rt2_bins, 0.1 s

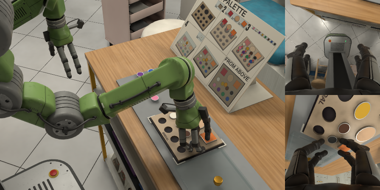R 502 -409 41, 18 -29 -94, 86 52 0, 37, tips 18 -28 146, 18 26 146, -18 22 146, -18 -22 145. L 305 89 110, 0 0 -100, 0 -100 0, 126, tips 18 74 147, 18 -74 147, -18 -74 147, -18 74 147. Base. Camera 44 -822 803, 39 61 -69, 84 -55 -2

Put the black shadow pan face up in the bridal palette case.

0 128 128 131 128 128 128 170 128 128 128 128 128 128 128 128 128 128 128 128 128 128 128 128 128 128 0 128 128 128 128 128 128 128 128 128 128 128 128 128 128 128
